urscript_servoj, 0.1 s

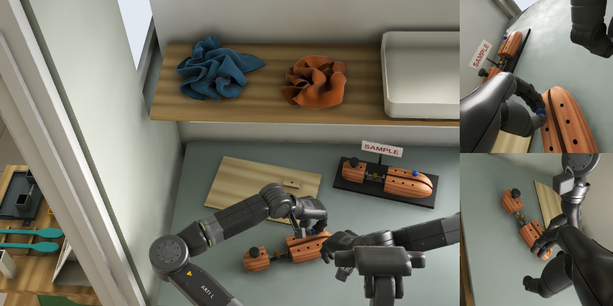R joints 132 18 -85 125 -96 70 -111, 355 75 125, 0 0 -100, 70 72 0, 40, tips 15 19 124, 24 74 125, 6 74 125, -10 40 66, -21 39 60. L joints 123 55 -100 113 103 -53 -3, 500 140 57, 1 0 -100, -50 87 -1, 7, tips 15 -35 124, 24 -55 125, 7 -57 125, -10 -43 56, -22 -42 51. Torso joints 127. Base. Camera -465 142 1580, 62 13 -77, 11 -99 -8
servoj([2.2952, 0.3157, -1.4860, 2.1894, -1.6742, 1.2174, -1.9329]) # right
rq_move(148) # right
set_thumb([0.015, 0.019, 0.124]) # right
set_index([0.024, 0.074, 0.125]) # right
set_middle([0.006, 0.074, 0.125]) # right
set_ring([-0.010, 0.040, 0.066]) # right
set_little([-0.021, 0.039, 0.060]) # right
servoj([2.1382, 0.9631, -1.7486, 1.9783, 1.7907, -0.9222, -0.0599]) # left
rq_move(238) # left
set_thumb([0.015, -0.035, 0.124]) # left
set_index([0.024, -0.055, 0.125]) # left
set_middle([0.007, -0.057, 0.125]) # left
set_ring([-0.010, -0.043, 0.056]) # left
set_little([-0.022, -0.042, 0.051]) # left
set_torso([0.127])
set_base([0.000, 0.000, 0.0000])

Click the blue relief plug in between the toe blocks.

servoj([2.2941, 0.3159, -1.4869, 2.1873, -1.6745, 1.2165, -1.9353]) # right
set_thumb([0.015, 0.018, 0.124]) # right
servoj([2.1210, 0.9624, -1.7606, 1.9798, 1.7778, -0.9075, -0.0624]) # left
rq_move(255) # left
set_thumb([0.017, -0.054, 0.117]) # left
set_index([0.022, -0.048, 0.122]) # left
set_middle([0.006, -0.046, 0.120]) # left
set_ring([-0.010, -0.043, 0.057]) # left
set_base([0.000, 0.000, -0.0002])
